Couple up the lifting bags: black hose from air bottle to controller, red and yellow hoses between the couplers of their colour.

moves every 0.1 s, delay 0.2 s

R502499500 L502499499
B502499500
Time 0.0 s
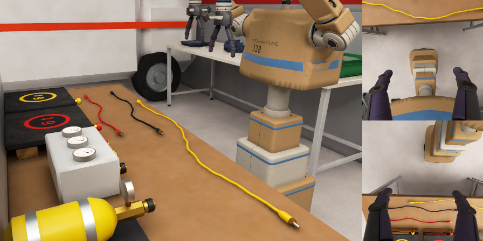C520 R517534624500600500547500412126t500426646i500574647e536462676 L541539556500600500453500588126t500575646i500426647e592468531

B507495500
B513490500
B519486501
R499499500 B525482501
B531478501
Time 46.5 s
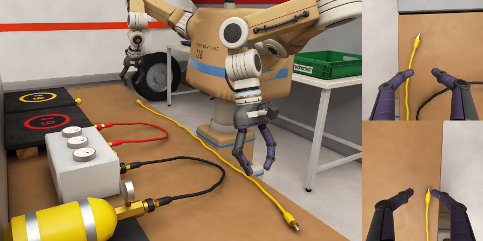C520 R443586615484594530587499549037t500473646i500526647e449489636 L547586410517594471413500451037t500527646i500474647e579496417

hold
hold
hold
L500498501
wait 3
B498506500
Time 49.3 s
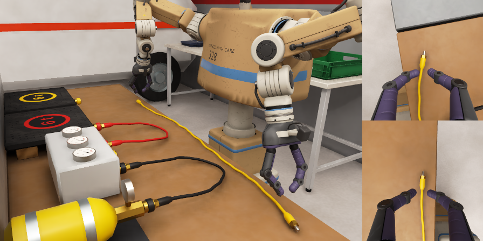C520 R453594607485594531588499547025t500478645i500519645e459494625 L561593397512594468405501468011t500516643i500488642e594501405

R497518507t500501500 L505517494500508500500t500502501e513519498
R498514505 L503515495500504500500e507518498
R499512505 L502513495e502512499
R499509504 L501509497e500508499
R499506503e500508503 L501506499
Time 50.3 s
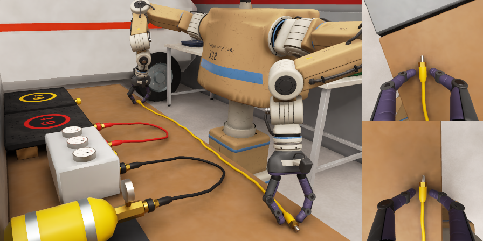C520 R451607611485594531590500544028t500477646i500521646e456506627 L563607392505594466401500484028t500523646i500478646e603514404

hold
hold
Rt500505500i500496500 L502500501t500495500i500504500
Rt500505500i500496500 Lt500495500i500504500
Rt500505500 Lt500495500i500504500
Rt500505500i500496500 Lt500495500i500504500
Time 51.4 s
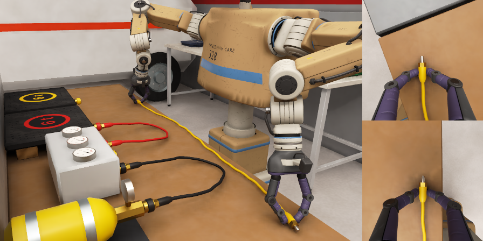C520 R451607611484594530590501544014t500485646i500516646e456505628 L563607392505594466401500484013t500514646i500485646e603514404

R502499501t500531481i500456468 L501498501i500543469
R502494501 L501494501
R502488501t500528484i500458472 L501487501t500472484i500541472
R504479502t500522488i500465479 L502478502t500477488i500534479
R506471504t500517492i500472486 L502472502t500483492i500527486e505489502
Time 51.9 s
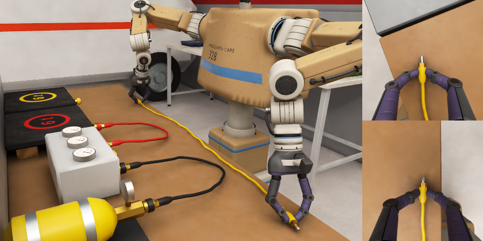C520 R451606611485594531590500544009t500488645i500514646e457505628 L563606392506594466401500484009t500512645i500486646e603514404

R506471504t500515494i500475488 L498471499i500526487e498481502
R504472503t500518491i500470484 L492471495t500480490i500531483e490475502
R500475501t500522488i500466480 L484474492t500476487i500535479e485475501
R497477499t500526486i500463477 L480477490t500477488i500534480e481479501
R497482499t500525486e505486497 L483482491t500483492i500526487e484485501
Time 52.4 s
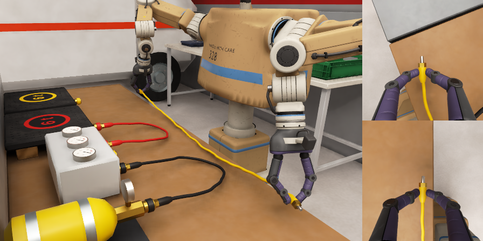C520 R454593612484594530590501545010t500487645i500513646e462498634 L562593392505594466401500484010t500513645i500486646e605507405

R499489500t500519491i500471484e503489496 L490488494t500486494i500521490e489490501
R500494501t500514494i500478489 L495493497
hold
R501499501 L501498501
hold
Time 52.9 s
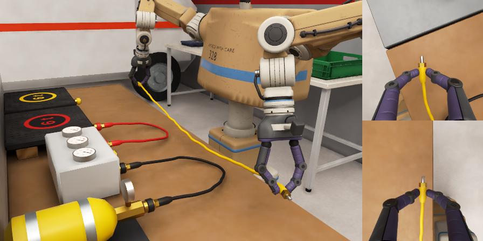C520 R452585611485594530590500544010t500487645i500514646e464492634 L554585387506594466401500484011t500513645i500486646e598500406

R500499500 L500499501
R497499499500498500500 L496499503500502500500
R492498496500494500500 L489498507500505500500
R485498492500489500500 L479498514500508500500
R479498488500485499500 L469498519501512500500
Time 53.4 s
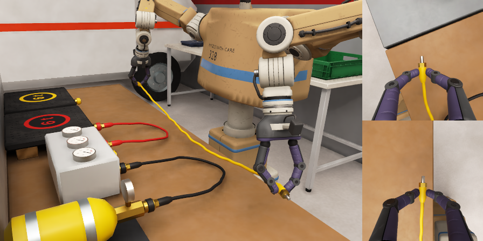C520 R452585611485594530589500545010t500487646i500513646e464492634 L553585388505594466401500485011t500514645i500486646e597499406

R475498486499483499500 L463497523501514500500t500484492i500524488
R473497485499481500500t500516493i500475488 L461497524501514500500t500480491i500528485
R473497485499480500500t500520490i500471484 L461497524501514500500t500484492i500524488
R473497485499481499500t500523488i500467480e497498493 L461497524502515500500t500480491i500528485e465490512
R473497485499481499500t500526486i500463476 L460497524502515500500t500481491
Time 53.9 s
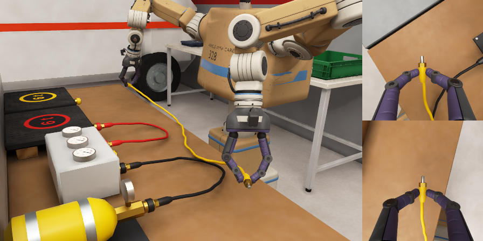C520 R441585605479594526576499566010t500487646i500513646e462492631 L538584396500594466400501504010t500513645i500487646e581494408

R474497485499481500500t500528483i500459472 L462497524501515500500
R475497485499481500500t500531481i500456468 L462497525501515500500
R478497487500481500500e496507499 L465497525501514500500t500486494i500522490
R483497490500481500500e497509502 L469497526501514501500
R486497492499481500500t500528483i500458470e499509505 L471497528502514501500
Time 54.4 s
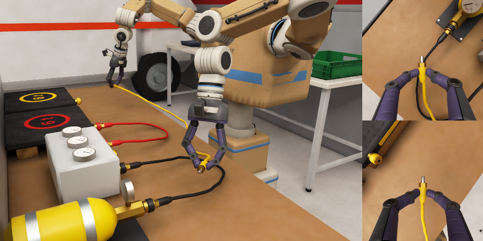C520 R425584596474595516547498588009t500487645i500513646e461492628 L515584409492595469405502532010t500513645i500487646e562490415

R488497493499481500500t500523488i500464478e499510506 L473497529502514500500
R489497493499481499500t500517492i500471485e499508504 L474498529501515500500
R489497493499481499500t500513494i500477489e499507503 L473498529501515500500
R490497493500481500500e498509502 L473498529501514500500
R490498493500481500500 L474499530501514500500
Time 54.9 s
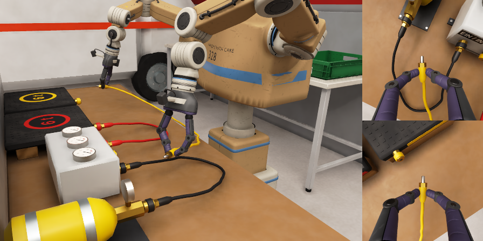C520 R415583590471596504508498600010t500487645i500513646e460497630 L496583427484596475419502559011t500513646i500486646e549489423

R490500493499481500500 L474501530501515500500
R492508494499481500500e496513500 L475509530501515500500
R493518495500481499500e494519499 L476518531502514500500
R495524496500483499500e494520498 L479524528501512501500t500482491i500526486
R496524496499486500500t500518492i500473486 L483525523501510501500t500479489i500531483
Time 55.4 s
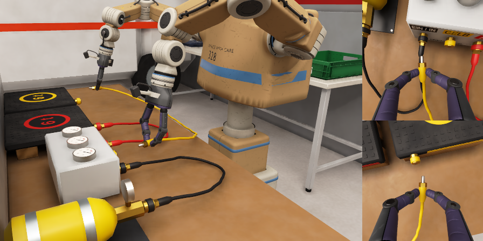C520 R409584586473596494476499597010t500486645i500513646e459502632 L482584441480596481436502577011t500513646i500486646e537491433

R497517497499491500500t500521490i500469482 L488518515501507501500t500476487i500535479
R498507497500495500500t500524487i500465478 L493508506501504501500t500473485i500538475
R499501497 L497502501
R500499498t500518491i500472485 L499500499t500479489i500531482
Rt500514494i500478489 Lt500485493i500523489
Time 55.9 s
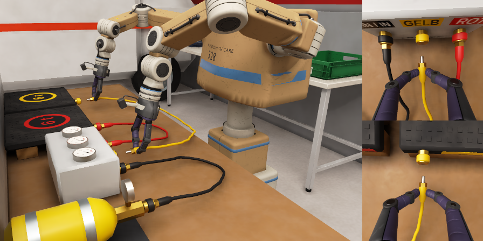C520 R406596584477596487452500588010t500487645i500513646e457509630 L471596454477596487452500588010t500513645i500487646e529500440

R501498500 Lt500486494i500521490
hold
hold
hold
hold
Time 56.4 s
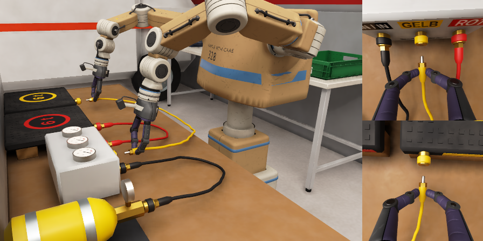C520 R406596584477596487452500588010t500486646i500513646e457509630 L470596454476596487452500588010t500513646i500487646e529500440

R502498499 L502499499
L503499499
R502497499
hold
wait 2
R497499498 L497498498500500499500
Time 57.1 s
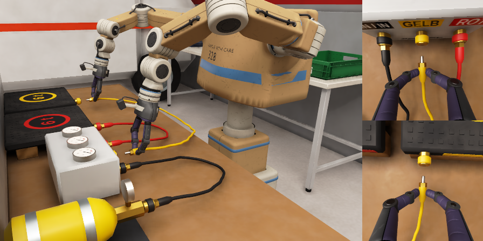C520 R406596584477596487452500588010t500486646i500513646e457509630 L471596454476596487452500588010t500513646i500487646e529500440

R493499496500499500500 L493498496
R492498494 L492499495500500499500
R492497494500499500500 L491499495
R493498495 L493498495
R495498497501500500500 L495498496
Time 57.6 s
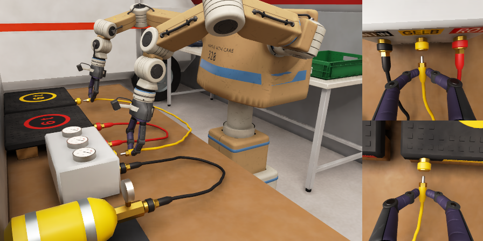C520 R402596582477597487451500587010t500486646i500513646e456509627 L467596452478597487452500588010t500513646i500487646e528501442

R497498498 L497498497
R498498498 L498499498
hold
Rt500518492i500473486 Lt500482491i500526486
Rt500521489i500469482 Lt500479489i500530483
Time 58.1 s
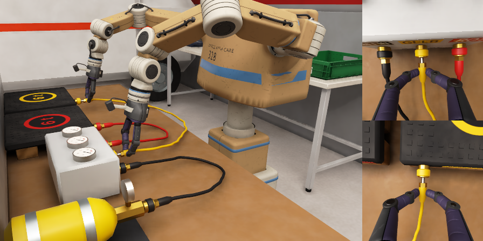C520 R400596581478597488451500587010t500486646i500513646e454509623 L464596451478597488452500588010t500513646i500487646e526502443

Rt500524487i500465478 Lt500475486i500534479
R500498498t500528483i500460472 Lt500471483i500540473
R498498497t500531481i500456468 L499498497t500469481i500543469
R496497496 L497498496
R494497495 L495499496
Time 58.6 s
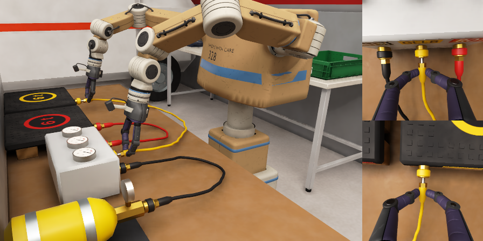C520 R400596581478597488451500587009t500487645i500513645e454509623 L464596451478597488452500588010t500513645i500487646e526502444

R494498495 L494499495
R494497495 L494498495
R492497494 L493498494e497508502
R491498493 L492499494
R490498493t500531481i500457469 L491499493
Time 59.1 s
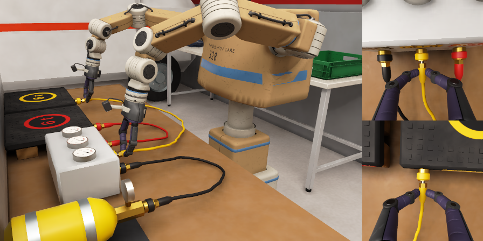C520 R398596580479597488451500587009t500487645i500513645e453509620 L463596450479597488452500588009t500512645i500487645e525503445

R491498494 L492499493499499501500
R494497495 L495498495
R496497497 L497498496
R499497498 L500498498
R502497500 L503498499
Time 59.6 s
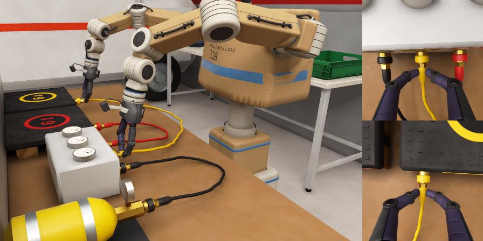C520 R397596579479597488451500587009t500487645i500513645e452509617 L462596449479597488452501587009t500512645i500487645e524506446

R504497501 L506498501
R504497501
hold
hold
hold
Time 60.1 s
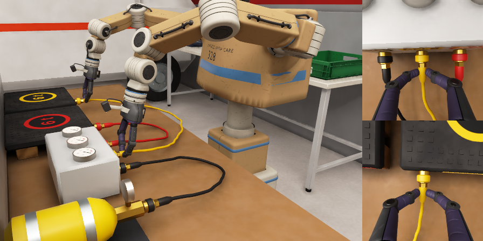C520 R397596579478597488451500587009t500487645i500513645e453509621 L462596449478597487451501587009t500512645i500487645e525504444

L503498500500500500500
hold
hold
hold
L502498500
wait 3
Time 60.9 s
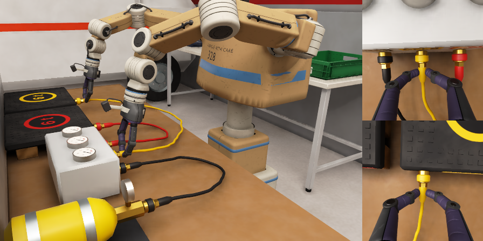C520 R397596579477597487451500587009t500487645i500513645e453509621 L462596449478597487451501587009t500512645i500487645e526504444

Rt500529482i500458471 Lt500471482i500541471
Rt500515493i500477489 Lt500485493i500522489
Rt500499500i500500501 Lt500501500i500500501
Rt500498500i500502500 Lt500502500i500498500
Rt500497500i500503500 Lt500503500i500497500
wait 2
Lt500501500
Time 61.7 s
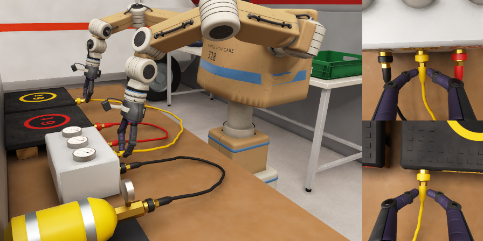C520 R398596580478597488451500587016t500484645i500516646e453509621 L462596449478597487451501587016t500516645i500483646e526504444

Rt500499500i500501500 Lt500502500i500499500
R503495500t500495500i500505500 L504495500t500506500i500495500
R505489501t500494500 L508490502t500505501
R508479503 L511480504t500504501
R512470506t500498501i500503501 L513470505t500502501i500497501
R516464508t500495501i500505501 L516464507t500505500i500495501
R520459510i500505500 L520460509
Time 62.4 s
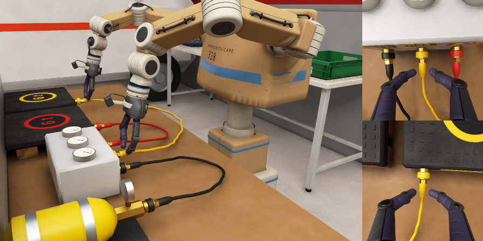C520 R399593580478597488451500587025t500478645i500520646e455507623 L464593450478597487451501587026t500522646i500479646e527500443

R523458511 L523459511501500499500
R524459512e514482515 L525460512
R521468510e512483510 L521468510
R515478507e508489506 L515478507
R508487503 L508488503
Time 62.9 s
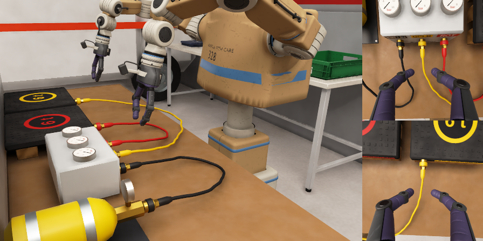C520 R408573585477596487451500587036t500473646i500526646e462498634 L473573455477597487451500587036t500527646i500474647e536486440

R504494500 L504495501
R502497500
hold
hold
hold
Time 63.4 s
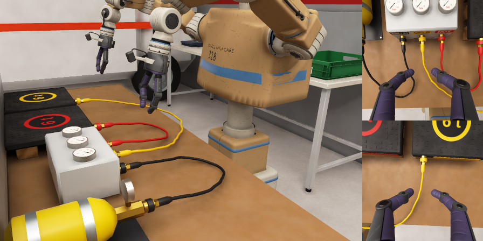C520 R413565588478597487451500587037t500473646i500526646e464495636 L478565458478597488451500587036t500527646i500474647e538482440

hold
hold
hold
hold
hold
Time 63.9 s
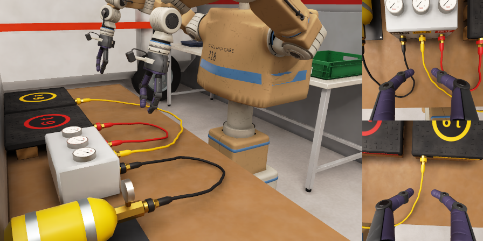C520 R413565588478597488451500587037t500473646i500526646e464495636 L478565458478597488451500587036t500527646i500474647e538482440

hold
hold
hold
hold
hold
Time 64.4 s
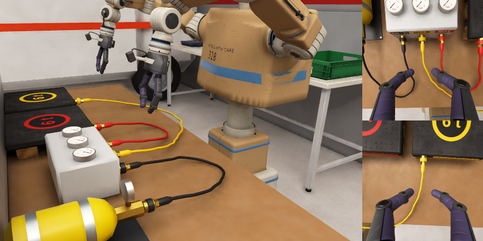C520 R413565588478597488451500587037t500473646i500526646e464495636 L478565458478597488451500587036t500527646i500474647e538482440

done
